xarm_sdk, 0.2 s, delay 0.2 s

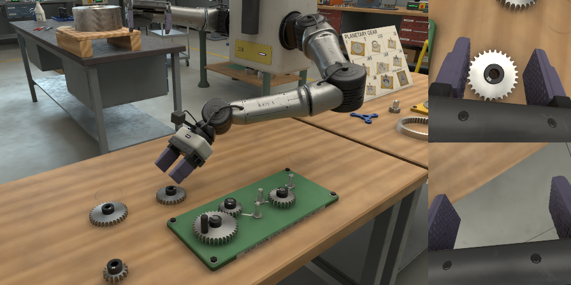R 543 45 355, 25 38 -89, 92 -37 10, 94. L 691 375 78, 82 0 -57, 0 -100 0, 56. Base. Camera 1041 1018 493, -54 -72 -43, -80 60 -1
right.set_servo_cartesian([542.5, 45.0, 355.0, 173.7, -26.3, 70.8])
right.set_gripper_position(850)
left.set_servo_cartesian([690.5, 374.8, 77.6, 179.8, -54.9, 0.0])
left.set_gripper_position(510)
base.move(0.0, 0.0, 0.0)

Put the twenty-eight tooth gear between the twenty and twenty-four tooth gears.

right.set_servo_cartesian([542.6, 44.9, 355.0, 173.7, -26.3, 70.8])
left.set_servo_cartesian([692.2, 374.7, 50.5, 179.8, -54.9, 0.0])
left.set_gripper_position(384)
